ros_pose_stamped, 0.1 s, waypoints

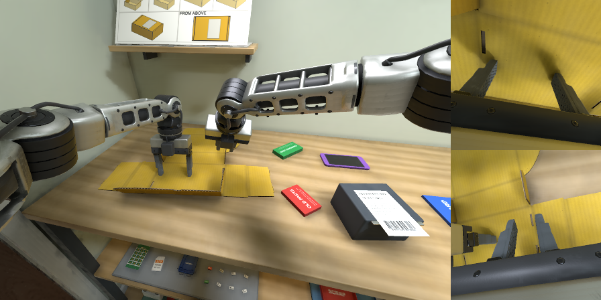R 578 0 907, 51 8 -86, -5 -99 -12, 29. L 569 161 816, -18 1 -98, -5 -100 0, 83. Base. Head 0 34. Camera 126 -1 1198, 83 0 -56, 0 -100 0
right_pose: {position: {x: 0.5777, y: -0.0005, z: 0.9070}, orientation: {x: -0.963, y: 0.039, z: -0.262, w: 0.054}}
right_gripper: {position: 0.0286}
left_pose: {position: {x: 0.5691, y: 0.1614, z: 0.8162}, orientation: {x: -0.995, y: 0.026, z: 0.091, w: 0.002}}
left_gripper: {position: 0.0834}
base: {forward: 0.0000, left: 0.0000, turn_left: 0.000}
head: {pan: -0.001, tilt: 0.594}

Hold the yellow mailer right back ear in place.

right_pose: {position: {x: 0.6079, y: -0.0010, z: 0.9035}, orientation: {x: -0.959, y: 0.035, z: -0.278, w: 0.032}}
right_gripper: {position: 0.0285}
left_pose: {position: {x: 0.5690, y: 0.1634, z: 0.8001}, orientation: {x: -0.995, y: 0.026, z: 0.095, w: 0.002}}
left_gripper: {position: 0.0840}
base: {forward: -0.0001, left: -0.0002, turn_left: -0.001}
head: {pan: 0.011, tilt: 0.596}
